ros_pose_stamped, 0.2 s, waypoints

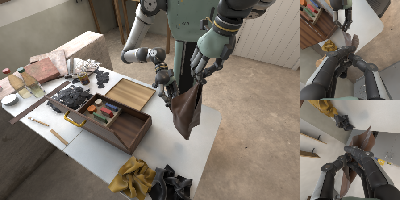R 520 -67 208, 80 40 -44, -59 67 -45, 0, tips 0 -7 145, 23 -6 144, 0 8 149, -23 -5 144. L 567 24 408, -4 -16 -99, -39 91 -14, 0, tips 0 5 144, 23 5 144, 0 -11 149, -23 1 145. Base. Camera 978 -32 729, -65 -18 -74, -22 97 -4
right_pose: {position: {x: 0.5202, y: -0.0673, z: 0.2085}, orientation: {x: -0.405, y: 0.746, z: -0.018, w: 0.527}}
right_gripper: {position: 0.0000}
right_thumb: {thumb_x: 0.0000, thumb_y: -0.0073, thumb_z: 0.1450}
right_index: {index_x: 0.0230, index_y: -0.0056, index_z: 0.1440}
right_middle: {middle_x: 0.0000, middle_y: 0.0084, middle_z: 0.1494}
right_ring: {ring_x: -0.0230, ring_y: -0.0055, ring_z: 0.1440}
left_pose: {position: {x: 0.5669, y: 0.0236, z: 0.4075}, orientation: {x: 0.195, y: -0.977, z: 0.077, w: 0.037}}
left_gripper: {position: 0.0000}
left_thumb: {thumb_x: 0.0000, thumb_y: 0.0048, thumb_z: 0.1441}
left_index: {index_x: 0.0230, index_y: 0.0049, index_z: 0.1443}
left_middle: {middle_x: 0.0000, middle_y: -0.0111, middle_z: 0.1494}
left_ring: {ring_x: -0.0230, ring_y: 0.0013, ring_z: 0.1447}
base: {forward: 0.0000, left: 0.0000, turn_left: 0.000}

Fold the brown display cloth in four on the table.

right_pose: {position: {x: 0.5169, y: -0.0763, z: 0.2145}, orientation: {x: -0.431, y: 0.735, z: 0.021, w: 0.523}}
right_thumb: {thumb_x: 0.0000, thumb_y: 0.0039, thumb_z: 0.1401}
right_index: {index_x: 0.0230, index_y: -0.0061, index_z: 0.1443}
right_middle: {middle_x: 0.0000, middle_y: -0.0049, middle_z: 0.1444}
right_ring: {ring_x: -0.0230, ring_y: -0.0060, ring_z: 0.1443}
left_pose: {position: {x: 0.5674, y: 0.0322, z: 0.4068}, orientation: {x: 0.204, y: -0.973, z: 0.095, w: 0.049}}
left_thumb: {thumb_x: 0.0000, thumb_y: -0.0040, thumb_z: 0.1400}
left_index: {index_x: 0.0230, index_y: 0.0052, index_z: 0.1441}
left_middle: {middle_x: 0.0000, middle_y: 0.0018, middle_z: 0.1443}
left_ring: {ring_x: -0.0230, ring_y: 0.0016, ring_z: 0.1445}
